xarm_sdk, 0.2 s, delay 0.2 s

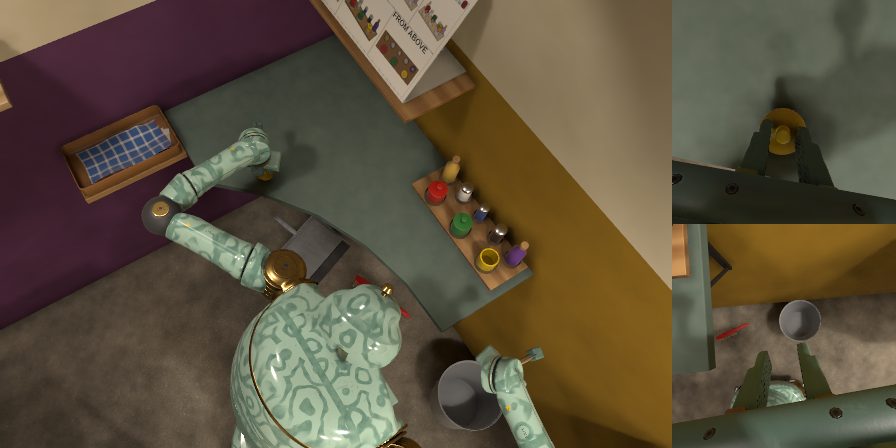R 462 -196 108, 37 5 -93, 14 -99 0, 30. L 263 610 31, 16 19 -97, 75 -66 -1, 26. Base. Camera -28 -158 1451, 24 33 -91, 85 -53 3
right.set_servo_cartesian([462.1, -195.8, 108.0, 180.0, -21.7, 7.9])
right.set_gripper_position(228)
left.set_servo_cartesian([262.8, 610.5, 31.0, -179.3, -14.4, 48.1])
left.set_gripper_position(201)
base.move(0.0, 0.0, 0.0)

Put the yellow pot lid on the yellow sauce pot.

right.set_servo_cartesian([462.1, -195.7, 108.0, 180.0, -21.7, 7.9])
left.set_servo_cartesian([262.3, 610.6, 30.4, -179.2, -14.4, 48.4])
left.set_gripper_position(0)
base.move(0.0, 0.2, 0.0)
